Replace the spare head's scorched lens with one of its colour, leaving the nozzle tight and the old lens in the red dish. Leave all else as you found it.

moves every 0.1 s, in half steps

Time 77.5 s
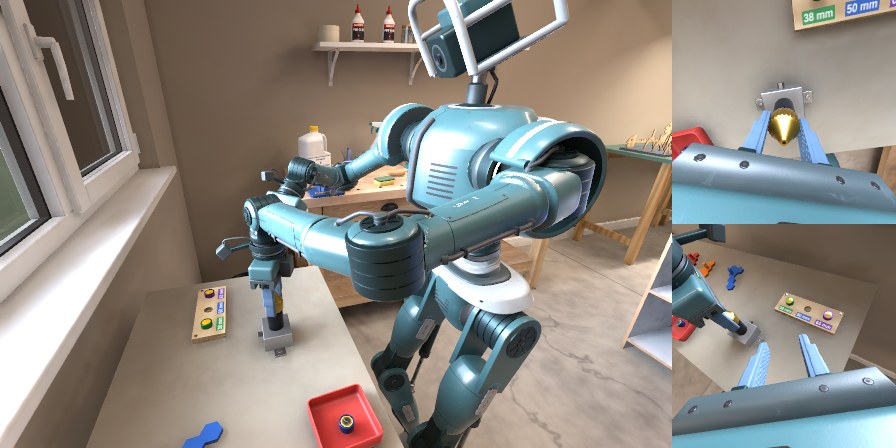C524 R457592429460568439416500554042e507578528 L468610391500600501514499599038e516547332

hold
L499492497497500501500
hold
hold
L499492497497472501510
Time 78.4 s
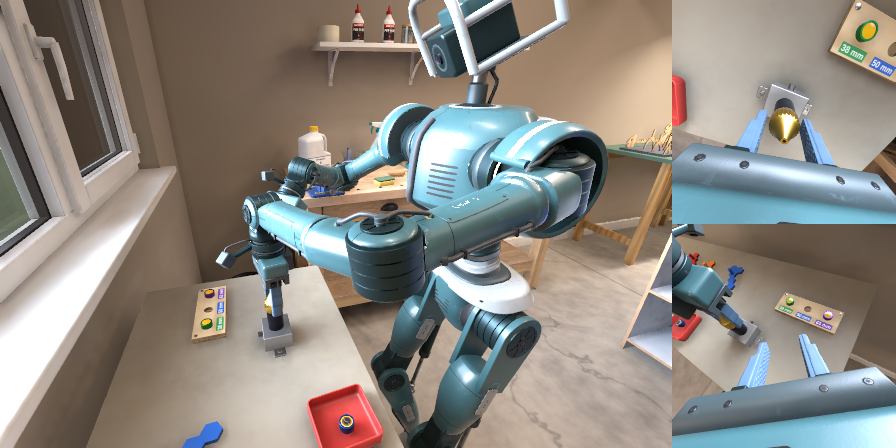C524 R457592429460568439416500554042e507578528 L468609391500600500449500586047e516547333

L500500500499390502500
L500500500499392502500
L500500500499392502500
L500500500502390501500
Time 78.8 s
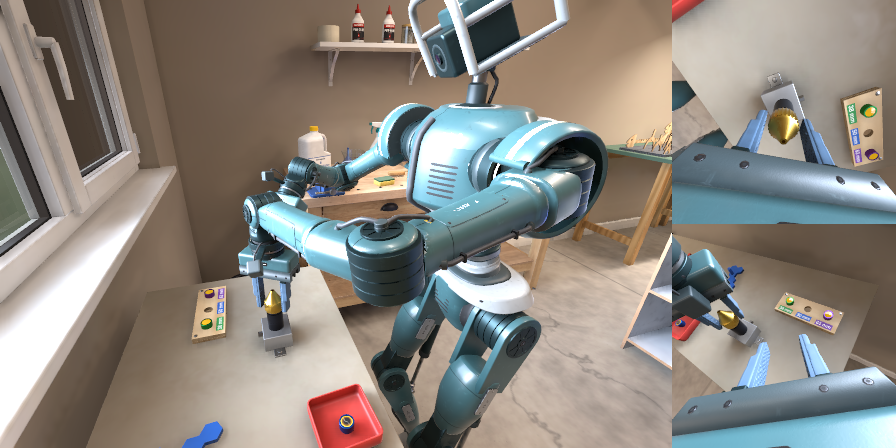C524 R457592429460568439416500554042e507578528 L468609391500600500402500520047e516549333

L501500503502390501500
L500502500499390502500
L500502500499392502500
L500500500499392502500
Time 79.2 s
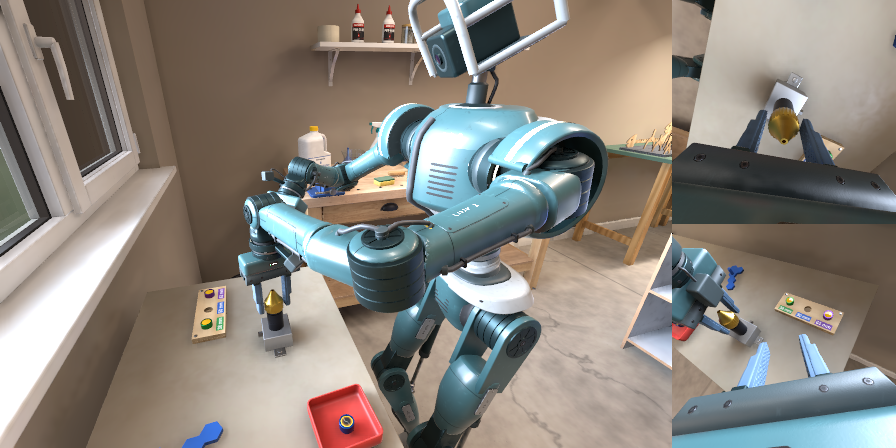C524 R457592429460568439416500554042e507578528 L468609391500600500414500450047e516551333

L500500500500390500500
L500500500502390501500
L500500500499390502500
L500502500499392502500
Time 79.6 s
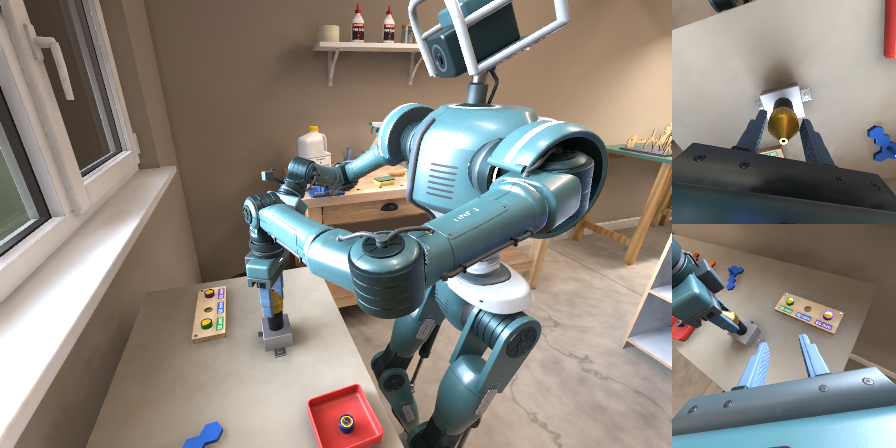C524 R457592429460568439416500554042e507578528 L468609391500600500490500400047e517553333

L499502502499392502500
L500500500499390502500
L499500502502390501500
L502502501502390501500
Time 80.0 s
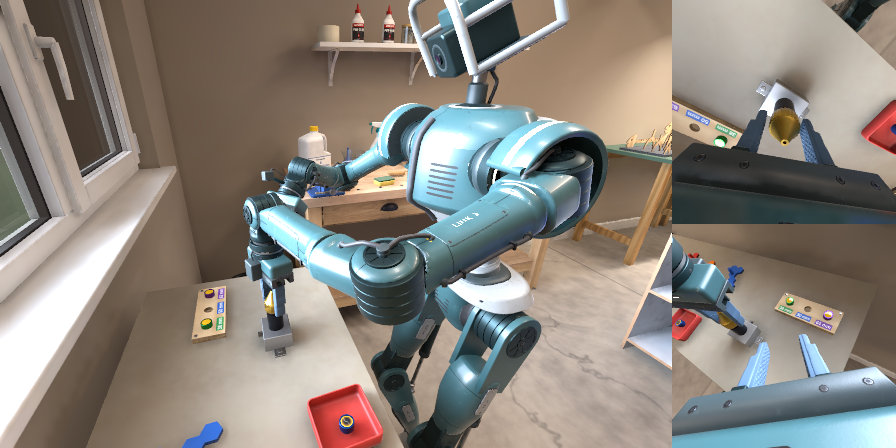C524 R457592429460568439416500554042e507578528 L468609391500600500567500426047e517556334

L500500500499390502500
L500500500499392502500
L499500502500392500500
L500500500500392500500
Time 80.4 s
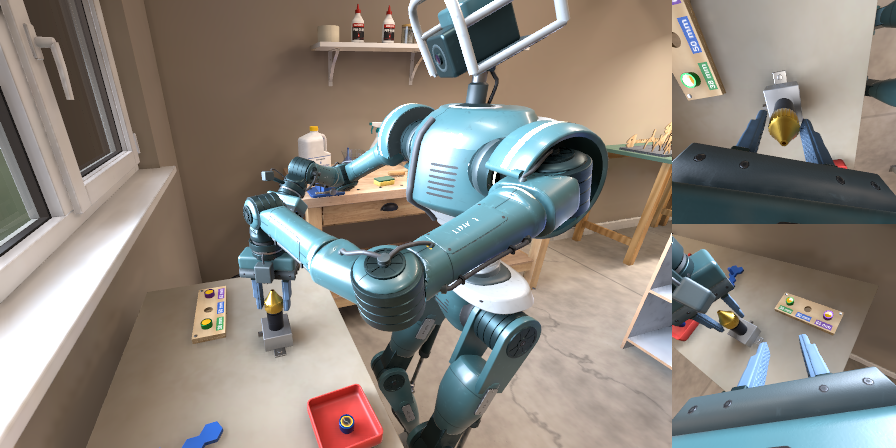C524 R457592429460568439416500554042e507578528 L468609391500600500599500489047e518559335

L500500500499398502500
L500502500500436500500
hold
hold
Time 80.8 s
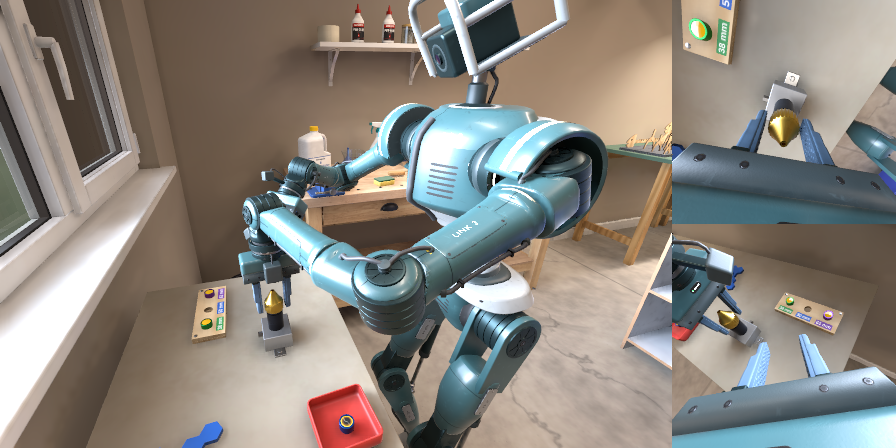C524 R457592429460568439416500554042e507578528 L468610391501600500593499538047e518561335

hold
L500500500500528500460
L500500500500558500460
L501500498500582500460
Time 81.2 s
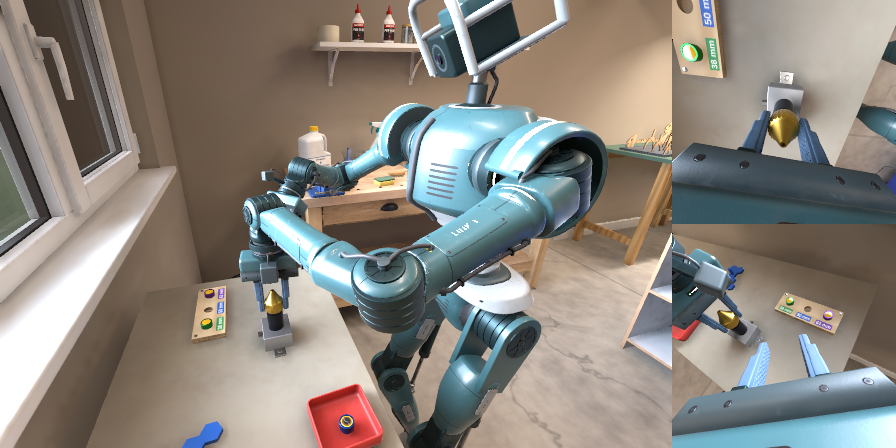C524 R457592429460568439416500554042e507578528 L468610391500600500600500509038e518560335

L501500498500600500461
L501500498500606500500
L499500497501608498500
L499500497499610497500
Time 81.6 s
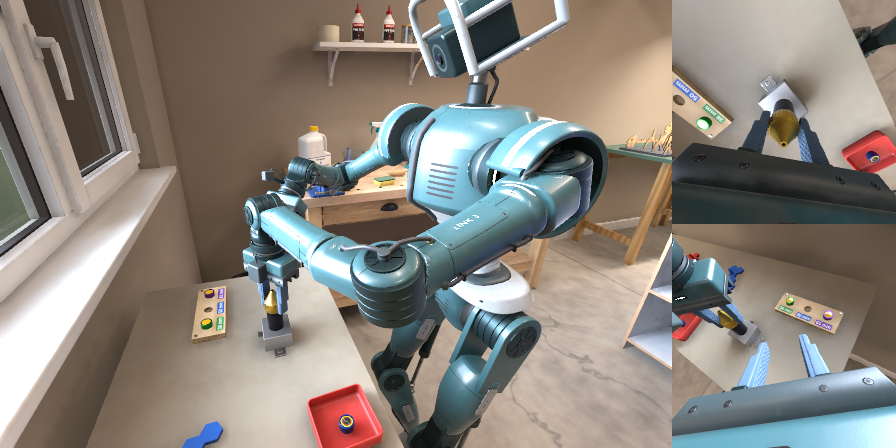C524 R457592429460568439416500554042e507578528 L468610391500600500581500442038e518557334

L499500497498610499500
L499500497498608499500
L498500499498608499500
L496500499498610499500
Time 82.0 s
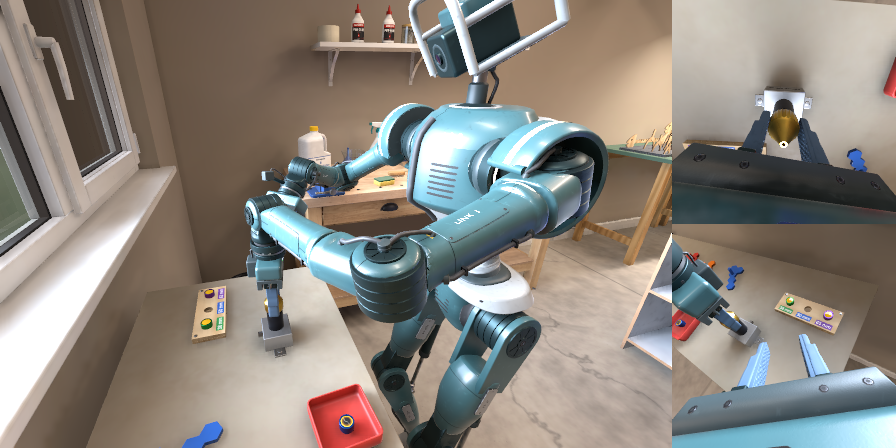C524 R457592429460568439416500554042e507578528 L468610391500600501512501401038e517554333

L496500499498610499500
L496500499498608499500
L497500501498610499500
L497500501498610499500
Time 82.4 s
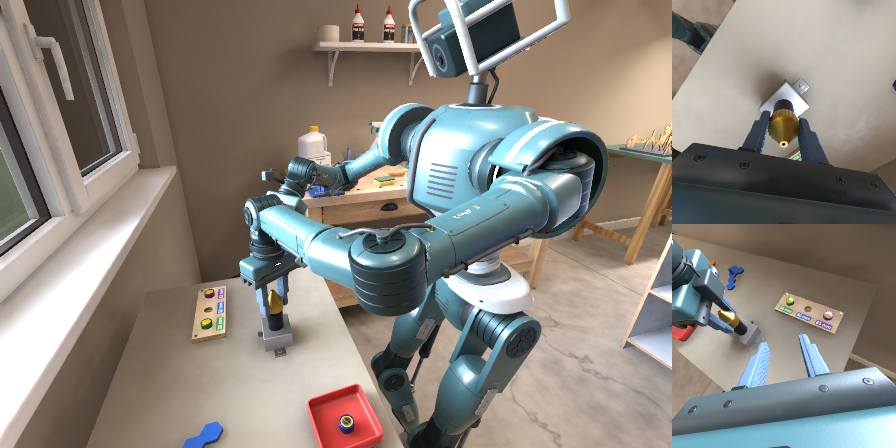C524 R457592429460568439416500554042e507578528 L468610391500600501427500432038e517552333

L497500501498610499500
L497500501498610499500
L499500502500610500500
L499500502500608500500
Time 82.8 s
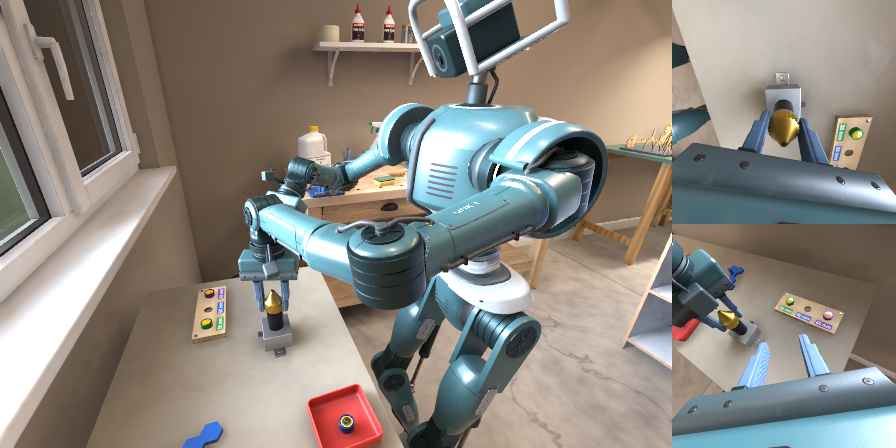C524 R457592429460568439416500554042e507578528 L468610390500600500400500508038e516549333

L499500502501608498500
L501500503499610497500
L502500501499610497500
L502500501499610497500
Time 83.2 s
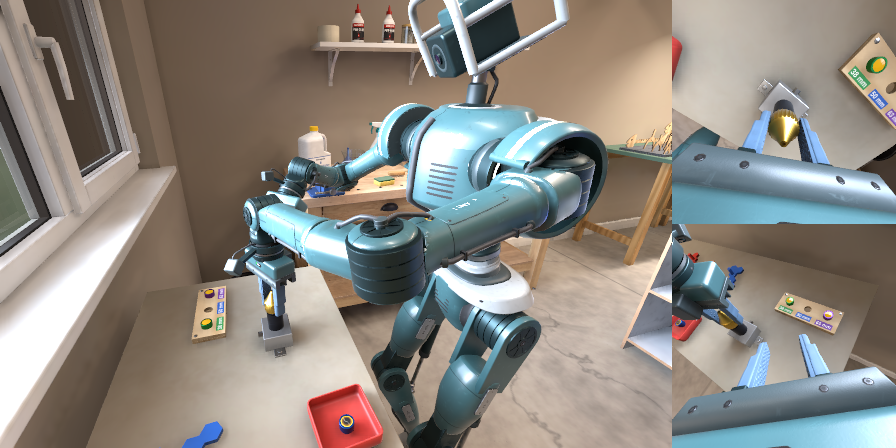C524 R457592429460568439416500554042e507578528 L467610391499600501439499580038e516548333

L502500501499610497500
L502500501499610497500
L503500499499602497500
L503500499499562497500
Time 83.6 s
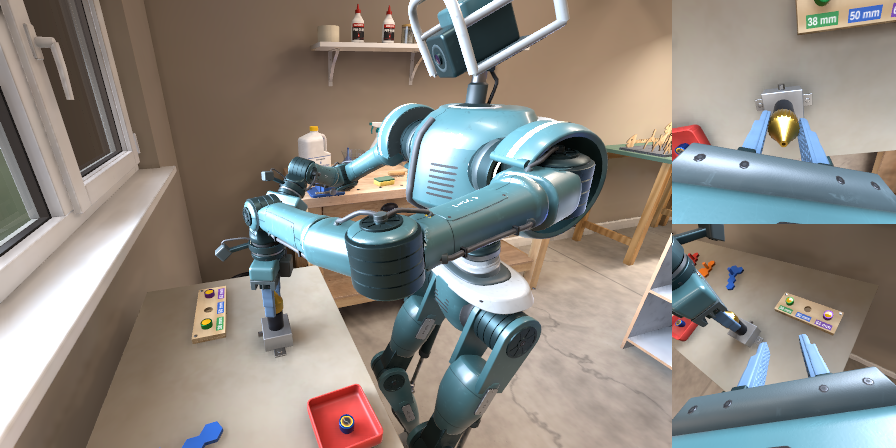C524 R457592429460568439416500554042e507578528 L467610391499600501506499600038e516546333

L503500499498522499500
hold
hold
L503500497498472499510
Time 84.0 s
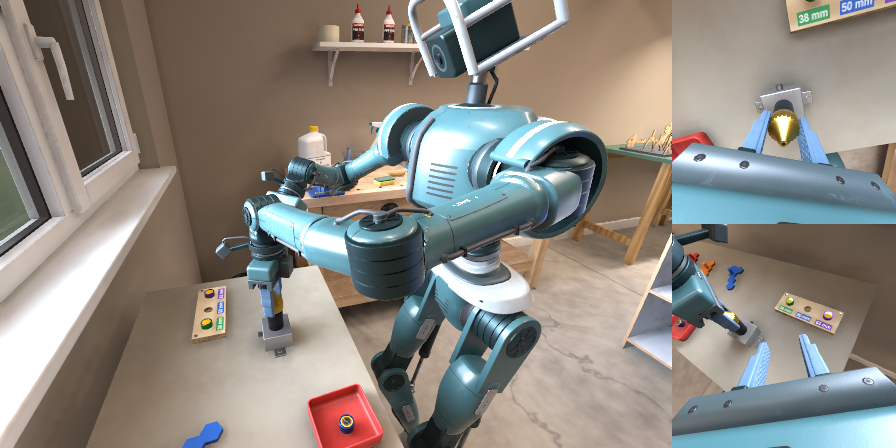C524 R457592429460568439416500554042e507578528 L467610391500600501516499599038e516546333

L503500497498440499509
L500500500498416499500
L500500500500400500500
L500500500499392502500
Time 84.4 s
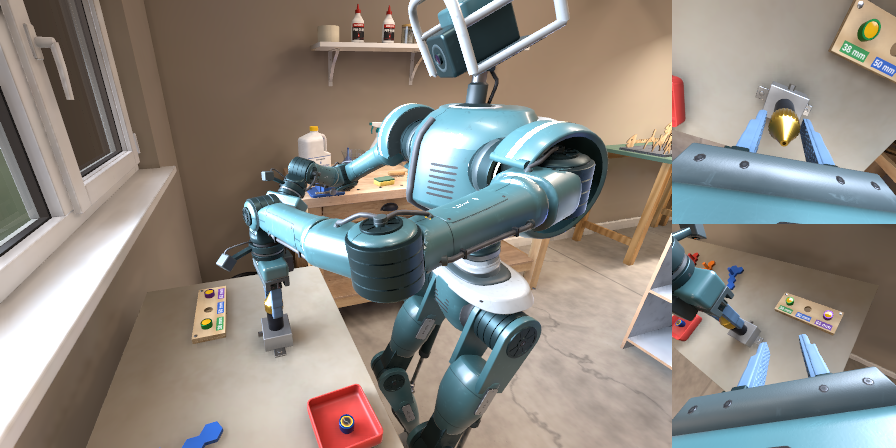C524 R457592429460568439416500554042e507578528 L468610391500600500449500586047e516547333

L500500500499390502500
L499498502499392502500
L500500500500392500500
L500500500502390501500
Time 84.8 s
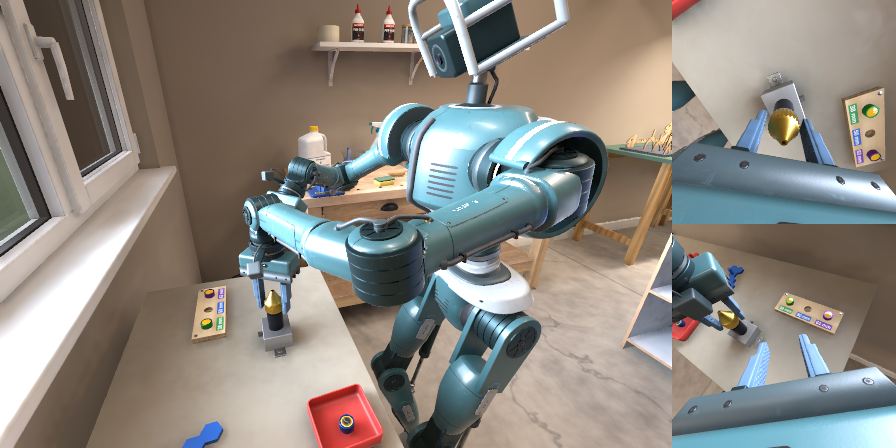C524 R457592429460568439416500554042e507578528 L468610391500600500402500520047e516549333

L500500500501390503500
L500500500499390502500
L500500500500392500500
L500500500500392500500
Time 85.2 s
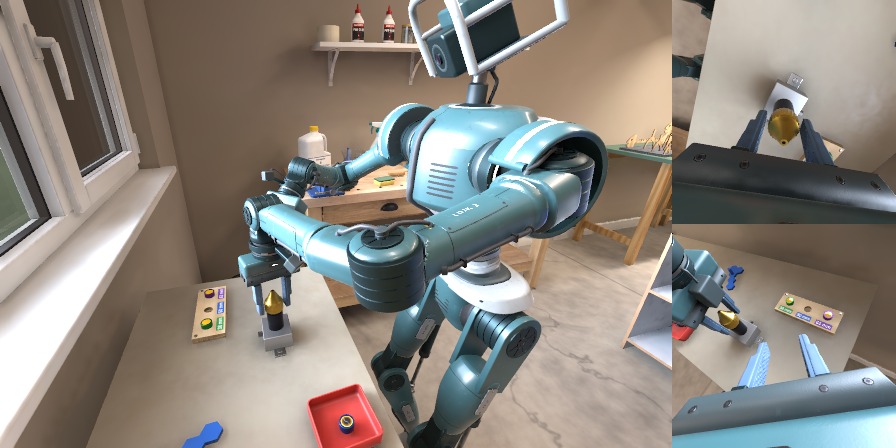C524 R457592429460568439416500554042e507578528 L468610391500600500419500441047e516551333

L500500500499392502500
L500500500499390502500
L500500500499390502500
L499500502499390502500
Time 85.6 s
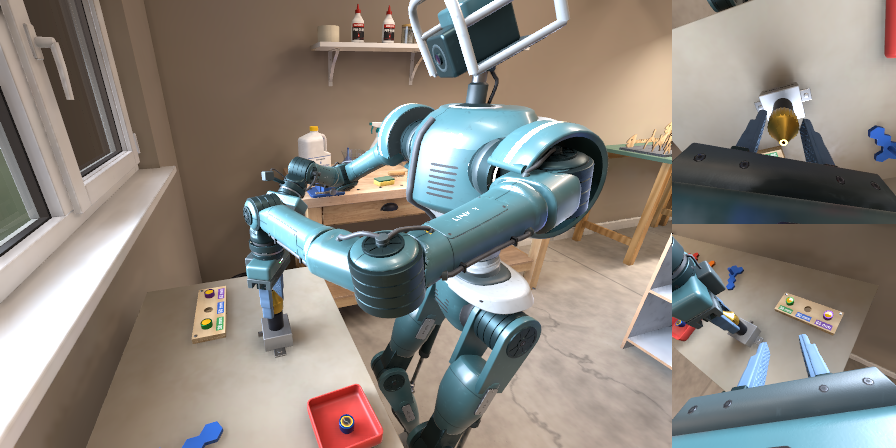C524 R457592429460568439416500554042e507578528 L468610391500600500480500402047e517553333

L499500502502390501500
L500500500502392501500
L500500500499392502500
L502500501499392502500
